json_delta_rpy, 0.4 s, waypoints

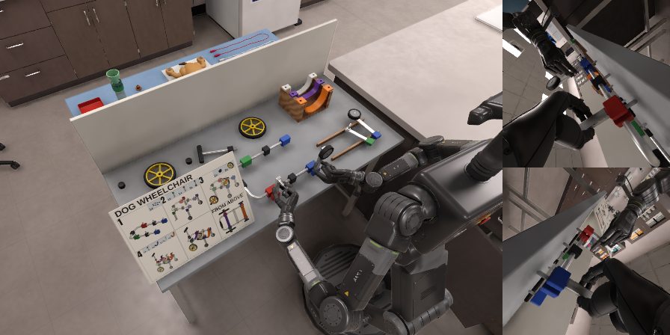R 411 128 103, 99 13 -1, -13 99 1, 15, tips 15 31 124, 25 60 126, 7 61 125, -10 43 56, -22 42 51. L 385 349 110, 99 10 -1, -10 99 0, 15, tips 15 -33 124, 23 -62 125, 6 -63 125, -10 -43 56, -22 -42 51. Base. Camera -160 791 1179, 51 -30 -81, -46 -89 3

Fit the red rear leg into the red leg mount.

{"right": {"position": {"x": 1.7, "y": -0.5, "z": 1.4}, "rotation": {"roll": 0.2, "pitch": 1.7, "yaw": 1.2}, "grip": 0.00, "thumb": {"thumb_x": 3.4, "thumb_y": 29.0, "thumb_z": -12.0}, "index": {"index_x": -3.2, "index_y": -14.9, "index_z": -5.4}, "middle": {"middle_x": -1.8, "middle_y": -14.5, "middle_z": -7.2}, "ring": {"ring_x": -0.4, "ring_y": -0.4, "ring_z": 0.3}, "little": {"little_x": 0.6, "little_y": -0.6, "little_z": 0.9}}, "left": {"position": {"x": 0.4, "y": 0.0, "z": 0.2}, "grip": 0.00, "thumb": {"thumb_x": 2.3, "thumb_y": -27.1, "thumb_z": -11.0}, "index": {"index_x": -2.0, "index_y": 13.9, "index_z": -5.0}, "middle": {"middle_x": -0.5, "middle_y": 13.1, "middle_z": -5.7}, "ring": {"ring_x": -0.1, "ring_y": -0.3, "ring_z": -0.2}, "little": {"little_x": 0.4, "little_y": 0.0, "little_z": 0.0}}}
